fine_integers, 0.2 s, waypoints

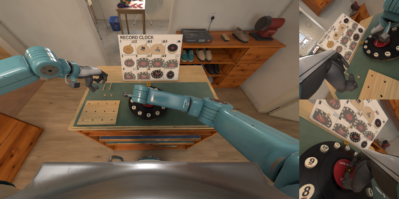R 470 4 38, 0 0 -100, 90 -44 0, 10, tips 18 30 106, 18 64 108, 6 45 63. L 466 246 176, 0 0 -100, -87 49 0, 15, tips 17 -26 106, 17 -68 108, 6 -44 74. Base. Head 0 55. Camera 121 0 551, 57 0 -82, 0 -100 0
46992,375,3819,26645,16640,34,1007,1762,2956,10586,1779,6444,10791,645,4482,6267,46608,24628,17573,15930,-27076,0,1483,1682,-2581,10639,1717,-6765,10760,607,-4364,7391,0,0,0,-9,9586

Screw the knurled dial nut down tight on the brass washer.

47067,306,3734,25751,18001,39,859,1769,2955,10587,1779,6394,10791,648,4487,6261,46630,24514,17527,16144,-27012,7,1445,1764,-2561,10644,1708,-6758,10760,606,-4393,7381,20,-18,4,-39,9596
